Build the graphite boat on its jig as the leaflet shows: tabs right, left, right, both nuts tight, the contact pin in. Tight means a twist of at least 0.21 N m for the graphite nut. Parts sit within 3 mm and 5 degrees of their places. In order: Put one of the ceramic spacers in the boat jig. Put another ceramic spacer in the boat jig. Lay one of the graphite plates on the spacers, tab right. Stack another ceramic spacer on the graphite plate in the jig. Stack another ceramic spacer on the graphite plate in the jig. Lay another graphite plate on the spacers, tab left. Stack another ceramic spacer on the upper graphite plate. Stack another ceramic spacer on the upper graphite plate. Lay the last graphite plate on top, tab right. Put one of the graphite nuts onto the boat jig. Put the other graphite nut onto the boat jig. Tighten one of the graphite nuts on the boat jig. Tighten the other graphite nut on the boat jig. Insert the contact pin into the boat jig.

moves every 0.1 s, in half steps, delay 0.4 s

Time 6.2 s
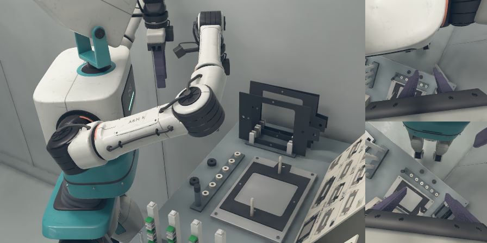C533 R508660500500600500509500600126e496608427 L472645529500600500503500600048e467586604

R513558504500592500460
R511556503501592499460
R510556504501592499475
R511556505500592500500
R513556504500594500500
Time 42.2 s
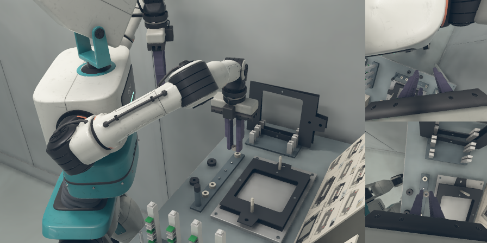C533 R529689507501600500585500447019e495603443 L472645529500600500503500600048e467586604

R574502458
R560502467499500499500
R538502478
R518502490
R506504497
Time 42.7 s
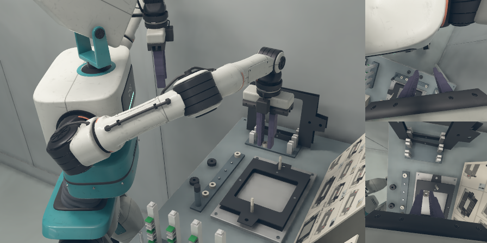C533 R550685495499600500585501447019e498609441 L472645529500600500503500600048e467586604

R501506499
R500508500
R500506500
R500504500
hold
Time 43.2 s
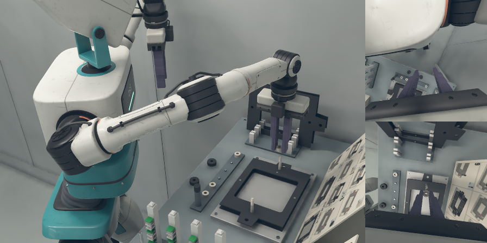C533 R554686492500600500585500447019e499612442 L472645529500600500503500600048e467586604

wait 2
R500502503
R501506504497500497500
R504512507496500493500e497492511
R506514508496500490500
R504516507496500493500
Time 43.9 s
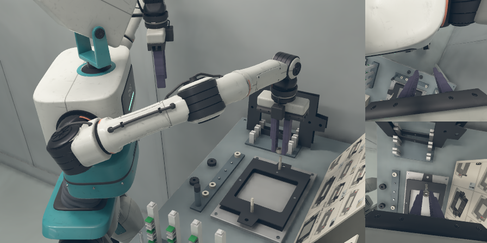C533 R554687493500600500585500447019e499612442 L472645529500600500503500600048e467586604

R504516504497500494500
R503516503
R501514501
R500514500
R499516501
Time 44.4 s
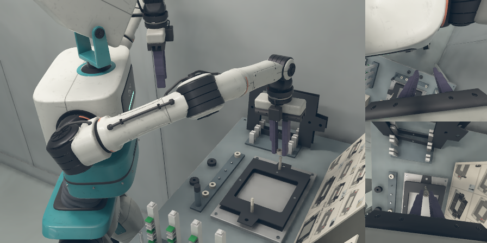C533 R555691494506600496584492447019e499612444 L472645529500600500503500600048e467586604

R499522501
R499530501
R499538501501500504500
R499542501503500506500
R500532500506500508500
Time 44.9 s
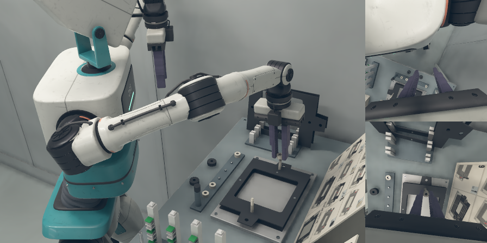C533 R555696495507600496584492447019e499614444 L472645529500600500503500600048e467586604

R500520500506500508500
R500510500504500507500
R500502500501500501500
hold
hold
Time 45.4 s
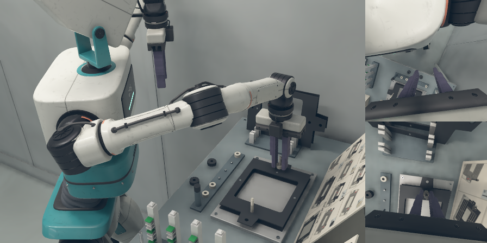C533 R555704495502600499585498447019e501621445 L472645529500600500503500600048e467586604

R500500500500500500513
hold
hold
hold
hold
hold
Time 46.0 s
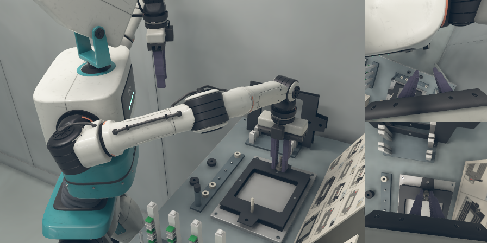C533 R555705495500600500585500447019e501621445 L472645529500600500503500600048e467586604

R500498500
R500484500
R500466500500500500506
R499442499
R493426499
R470438493
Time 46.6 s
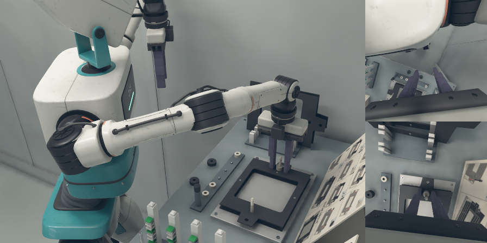C533 R555704495500600500585500447032e501620444 L472645529500600500503500600048e467586604

R446464489
R423492484e478450448
R405510480
R398518479
R398520479500500503500
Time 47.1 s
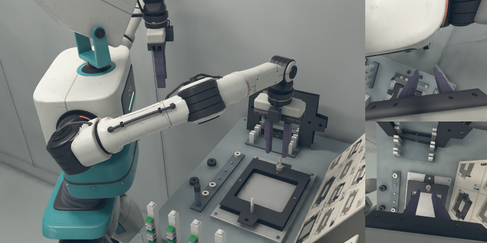C533 R549689493501600500585499447038e498610439 L472645529500600500503500600048e467586604

R396522480
R399524480
R409528482
R423534484e487486487
R450536491
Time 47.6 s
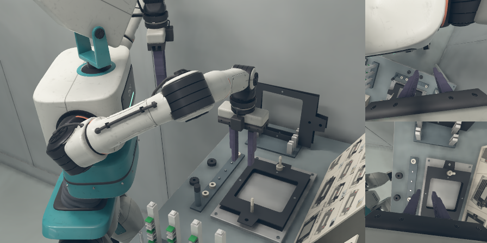C533 R522693488501600500585499447038e491600424 L472645529500600500503500600048e467586604

R476530496
R493518499
hold
hold
hold
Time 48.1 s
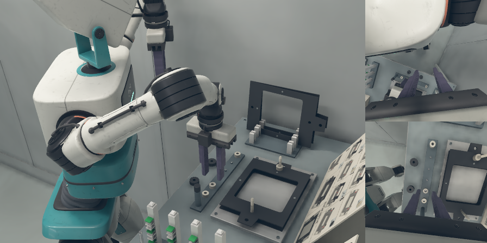C533 R505702484500600500585500447038e489597421 L472645529500600500503500600048e467586604

R500506500
R500516500
R500528500
R500534500
R500528500
R500518500
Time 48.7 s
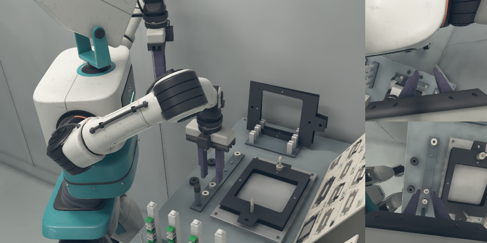C533 R504703484500600500585500447038e489598421 L472645529500600500503500600048e467586604

R500510500
hold
R500500500
R500498500500500500472
hold
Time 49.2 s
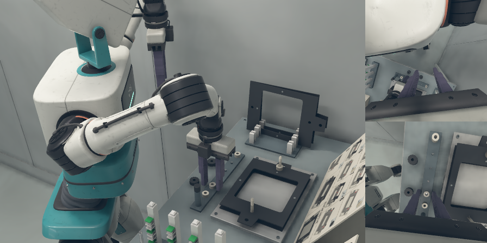C533 R504710484500600500585500447038e492601423 L472645529500600500503500600048e467586604

hold
hold
hold
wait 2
R500488500
R500472500
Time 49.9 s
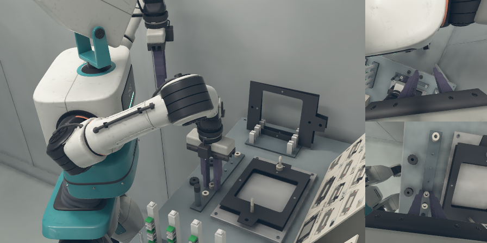C533 R504710484500600500585500447019e492601423 L472645529500600500503500600048e467586604

R500448497
R506430491
R518420473
R532422453e464478448
R544440431
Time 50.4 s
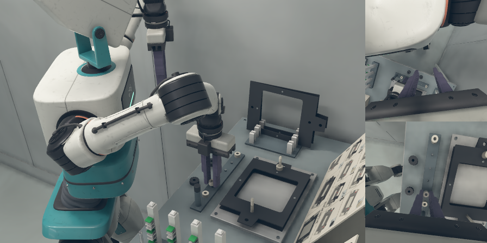C533 R505704484500600500585500447019e489599421 L472645529500600500503500600048e467586604

R553462420
R557482416
R557494416
R551500421
R544502434e490512476
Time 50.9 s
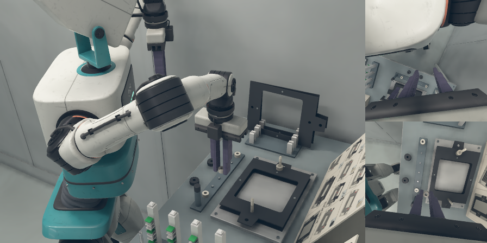C533 R514686470500600501585501447019e481596406 L472645529500600500503500600048e467586604

R529502459
R515502479
R506504491
R501506499
R500508500
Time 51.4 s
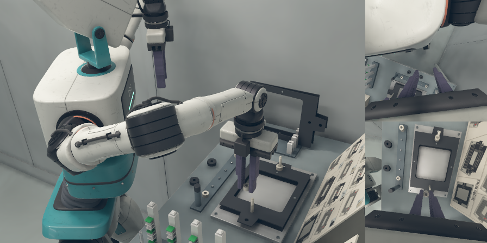C533 R527685451499600501585501447019e478600397 L472645529500600500503500600048e467586604

R499506501
R499504501
R501502501
hold
R500500500
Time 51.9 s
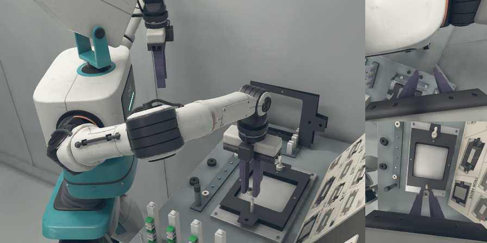C533 R527687450500600500585500447019e478601396 L472645529500600500503500600048e467586604

hold
hold
R501502501499500499500
R503506503497500497500
R504510507497500494500
R506514508497500492500
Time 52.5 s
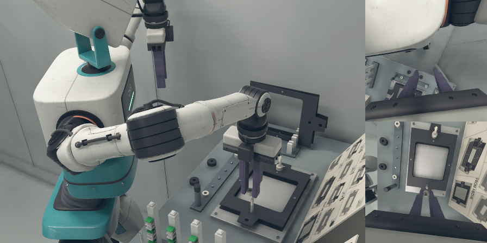C533 R527687450500600500585500447019e478601396 L472645529500600500503500600048e467586604

R506516506496500493500
R504516504496500493500e510510504
R501516504e508516497
R501516501e507516496
R501514501e506512497
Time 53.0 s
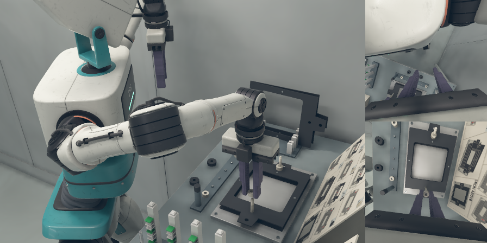C533 R528690452505600497584494447019e479601399 L472645529500600500503500600048e467586604

R499516501
R497522500
R499530499
R499538501501500504500
R499540501504500507500
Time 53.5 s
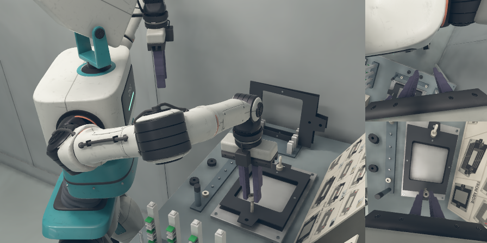C533 R529695452507600496584492447019e481604398 L472645529500600500503500600048e467586604

R500532500506500508500
R500520500506500508500
R500508500503500506500
hold
hold
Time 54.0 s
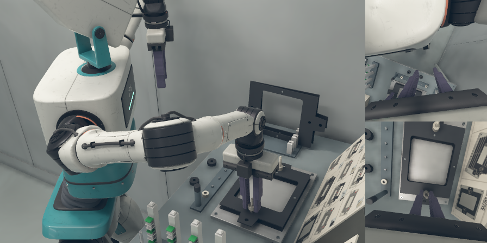C533 R529704452503600499585497447019e484610398 L472645529500600500503500600048e467586604

R501500499500500500513
hold
R500500500
hold
hold
hold
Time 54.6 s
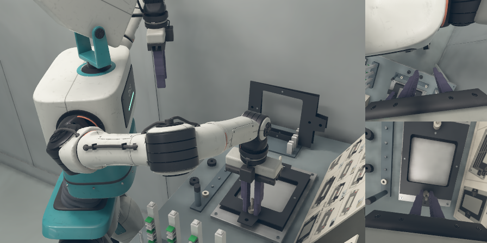C533 R529705452500600500585500447019e485611398 L472645529500600500503500600048e467586604

R500498500
R500484500
R500464500500500500514
R496434499
R491406497e473458496
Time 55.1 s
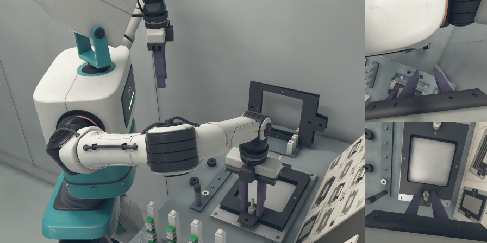C533 R529705452500600500585500447032e485611398 L472645529500600500503500600048e467586604

R479396496
R467400493
R465418493
R467440493
R479468496
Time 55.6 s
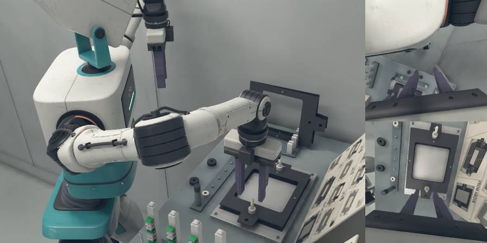C533 R527685452500600500585500447046e478603396 L472645529500600500503500600048e467586604

hold
R500500500
hold
hold
R501502504501502499500
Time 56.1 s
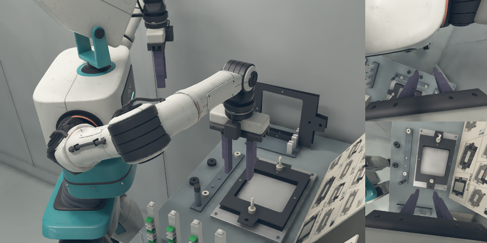C533 R520671450500600500585500447046e472598392 L472645529500600500503500600048e467586604

R506506517504504499500
R512512531510506498500e509500508
R518516548517508497500e511500511
R524520565523512497500e516504513
R527522579527518495500e520510514
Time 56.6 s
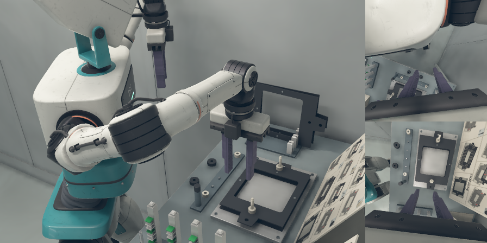C533 R521672453501600502584501445046e473598393 L472645529500600500503500600048e467586604

R530522593532522495500e523512517
R534520606538524498500e526516517
R537516614542528499500e529518519
R540510620547532501500e530522521
R540504622550534504500e529524522
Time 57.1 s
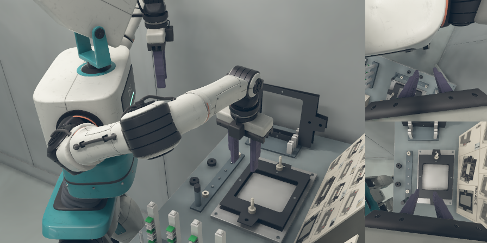C533 R527677471505597523576511436046e478600397 L472645529500600500503500600048e467586604

R541498621551536505500e530528524
R544490615554538508500e531530525
R547482610555538509500
R548480597555540512500
R545476586555538515500
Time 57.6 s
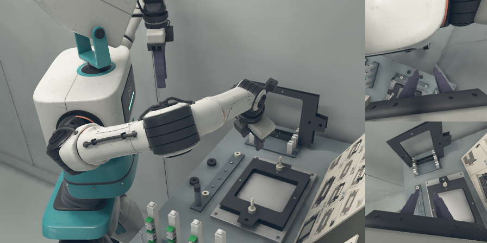C533 R539680507516577561551547428046e486606405 L472645529500600500503500600048e467587604

R545474571553538515500
R546472559551536513500
R543474545548532513500
R539478532544530515500e517534522
R534480522538526512500e513522524
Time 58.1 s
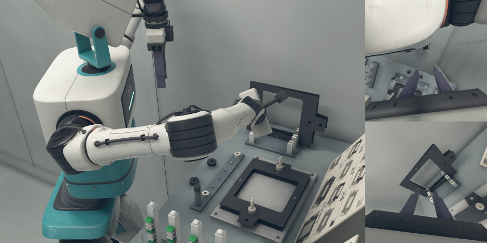C533 R550675529533547582521581445046e494614413 L472645529500600500503500600048e467586604

R529484517533522509500e512520522
R524486510528520508500e509520514
R518492504523514508500e507516513
R513494501516510504500e504510510
R506498500509506503500
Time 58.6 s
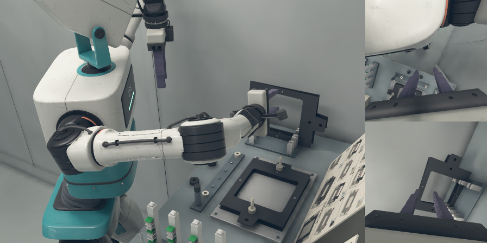C533 R561668538552518584498598480046e499622419 L472645529500600500503500600048e467586604

R501500501
hold
hold
R503500506
R507502513
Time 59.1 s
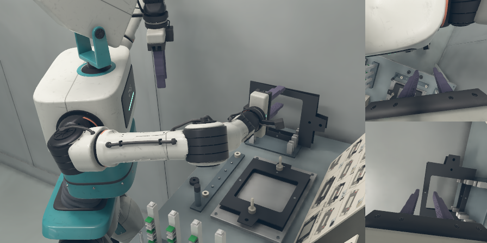C533 R563667538557512581493599491046e500625421 L472645529500600500503500600048e467586604

R513504521
R520502525
R519504527
R516504521
R510502515
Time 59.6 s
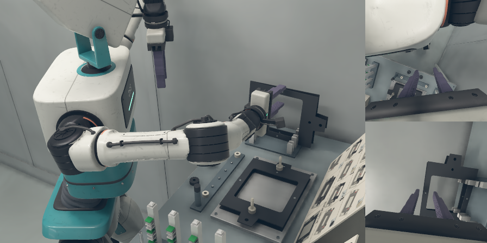C533 R565668542557512582493599490046e501627423 L472645529500600500503500600048e467586604

R506502508
R503500506
R501500501
hold
R501500499500500500463
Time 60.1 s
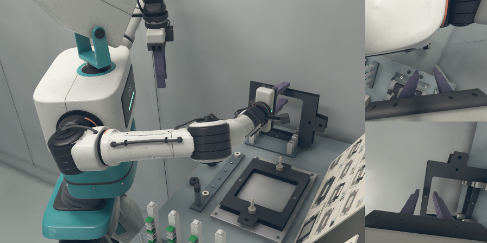C533 R568668546557512582493599490046e502629429 L472645529500600500503500600048e467586604

hold
hold
hold
hold
hold
R500502500
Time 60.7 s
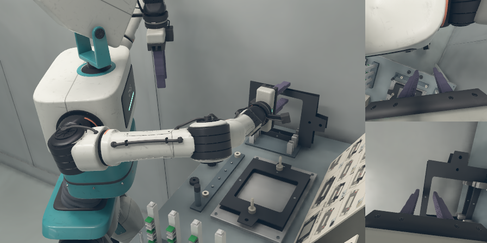C533 R569668546557512582493599490034e502630429 L472645529500600500503500600048e467586604

R500496500
R500486500
R500468500e496466504
R499454499e493456502
R499448501
R500452500
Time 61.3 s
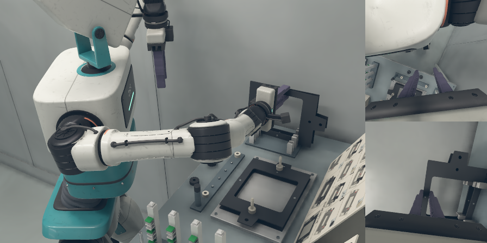C533 R569668546557512582493599490019e502628429 L472645529500600500503500600048e467586604

R500464500
R500476500
R500488500
hold
hold
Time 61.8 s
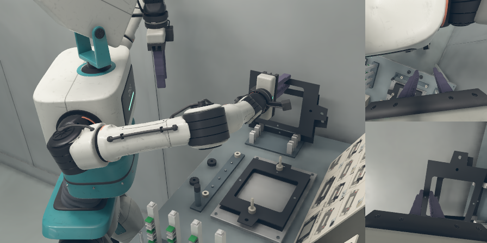C533 R569655546557512581493599490019e500618429 L472645529500600500503500600048e467586604

hold
R500498497497500500500
R497496494490498502500
R494494489480496506500
R491490483470494508500
R487490479461488509500
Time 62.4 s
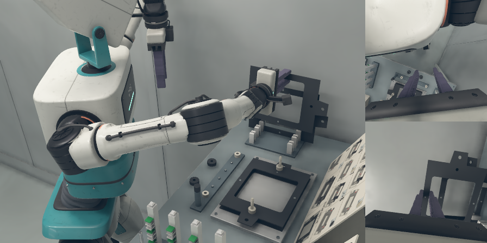C533 R569654546557512582493599490019e499617429 L472645529500600500503500600048e467586604

R484492471453486511500
R480496464451482508500
R474502464449478506500
R471510461451476505500
R467518459451474502500
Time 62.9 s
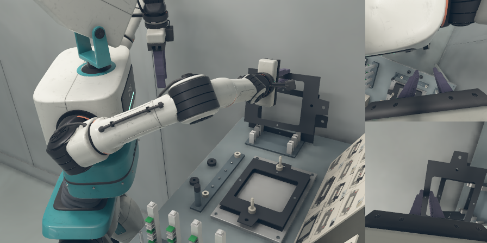C533 R566652542549537579489592464019e492599431 L472645529500600500503500600048e467586604

R461526457452470501500
R460530452455468501500
R457538450458464501500
R455544448459462499500
R453550446460460498500
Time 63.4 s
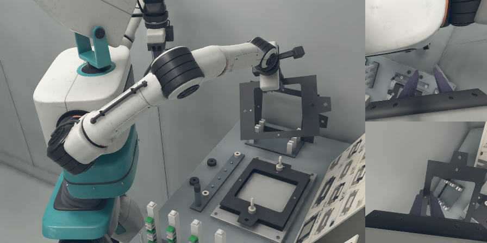C533 R558654531531573561498565424019e487591435 L472645529500600500503500600048e467586604

R451550441462458499500
R452550437465456499500
R451554436466454500500
R451554433469452500500
R452552431473452502500
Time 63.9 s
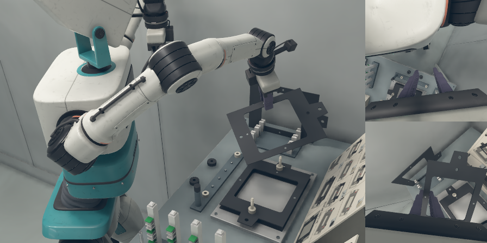C533 R545667514513593533534527410019e487590437 L472645529500600500503500600048e467586604

R455546431475454503500
R462540435477458503500
R471532447483466503500
R477524461487474504500
R487516476492484503500
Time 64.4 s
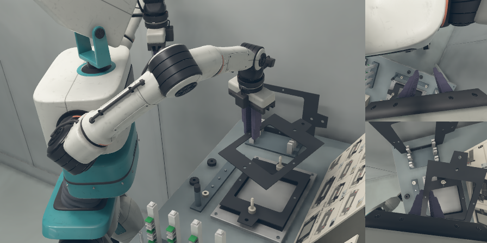C533 R533680498504599512568506427019e487591432 L472645529500600500503500600048e467586604

R494510489
R499508496499498499500
R500510500
R500510500
R500510500
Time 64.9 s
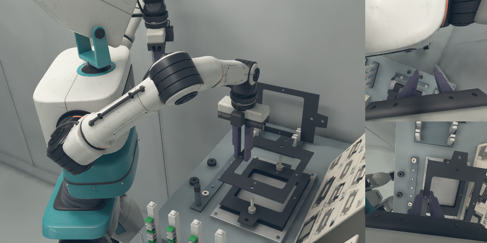C533 R526688487500600501584501446019e487593428 L472645529500600500503500600048e467586604

R500506500
R500504500
hold
hold
hold
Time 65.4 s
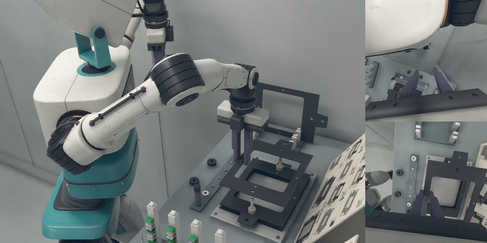C533 R526690486500600500585500447019e488593429 L472645529500600500503500600048e467586604

R500502500
R500504500
R500510500
R501512499e500498508
R500512497499500499500e500498508
R500510500
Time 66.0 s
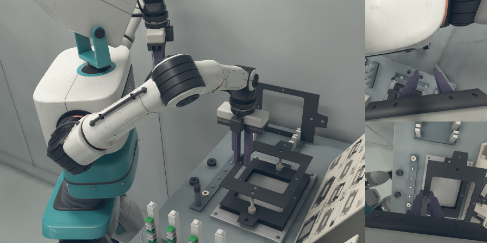C533 R526692486500600500585500447019e488594429 L472645529500600500503500600048e467586604

R500512500
R501512499
R500512500
R500512500e507512496
R500514500e511518491
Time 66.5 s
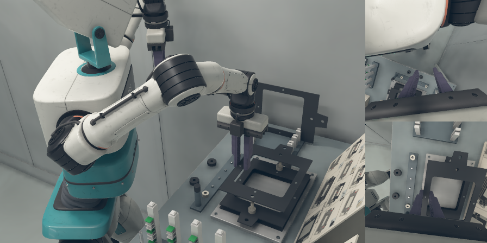C533 R526695486500600500585500447019e489594430 L472645529500600500503500600048e467586604

R500518500e511518494
R500522500
R500526500
R500522500
R500514500
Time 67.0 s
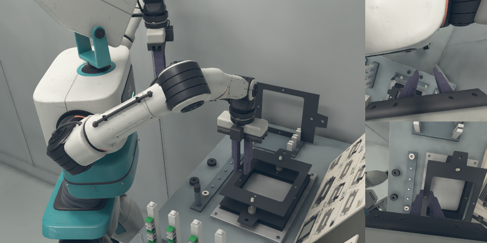C533 R526699486500600500585500447019e491598429 L472645529500600500503500600048e467586604

hold
hold
hold
R500500500500500500517
hold
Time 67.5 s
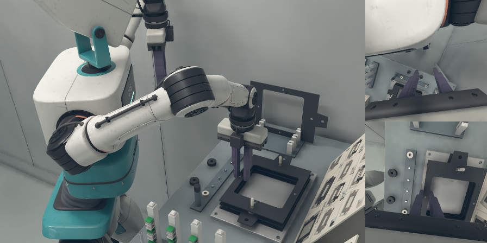C533 R526704486500600500585500447019e493600429 L472645529500600500503500600048e467586604

hold
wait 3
R501492501
R501478501
R500462511
R500452528
